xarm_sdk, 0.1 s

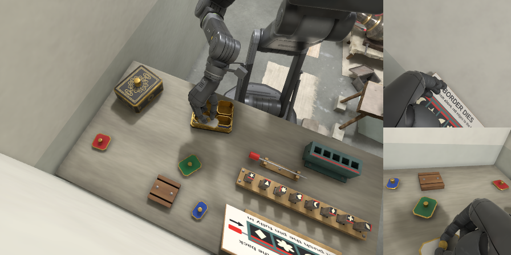R 394 -332 894, 34 29 -89, 63 -78 -2, 3, tips 16 32 124, 16 56 126, 6 44 65, -10 42 58, -22 41 53. L 502 244 1105, 27 -96 1, -96 -27 -4, 96, tips 15 12 123, 21 -106 124, 4 -106 125, -13 -107 122, -28 -104 102. Base. Camera 735 -352 1580, -40 -3 -91, -14 99 3
right.set_servo_cartesian([394.0, -331.5, 894.4, -179.0, -26.7, 38.3])
right.set_gripper_position(26)
right.move_thumb(16.1, 32.3, 124.2)
right.move_index(16.2, 56.4, 125.6)
right.move_middle(6.1, 44.1, 64.9)
right.move_ring(-10.3, 42.3, 57.8)
right.move_little(-21.5, 40.7, 52.8)
left.set_servo_cartesian([502.0, 243.9, 1104.9, -71.1, -87.4, 176.8])
left.set_gripper_position(850)
left.move_thumb(15.0, 12.0, 123.1)
left.move_index(21.1, -105.6, 124.2)
left.move_middle(4.0, -106.2, 125.3)
left.move_ring(-12.6, -106.9, 121.5)
left.move_little(-28.1, -104.4, 102.2)
base.move(0.0, 0.0, 0.0)

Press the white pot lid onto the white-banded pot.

right.set_servo_cartesian([370.7, -345.7, 885.9, -178.8, -26.6, 43.2])
right.set_gripper_position(2)
right.move_thumb(16.7, 39.6, 122.3)
right.move_index(17.1, 49.9, 123.6)
right.move_middle(6.1, 44.1, 64.7)
right.move_ring(-10.6, 42.6, 57.6)
right.move_little(-21.1, 40.7, 52.9)
left.set_servo_cartesian([501.4, 243.5, 1104.9, -70.8, -87.4, 176.5])
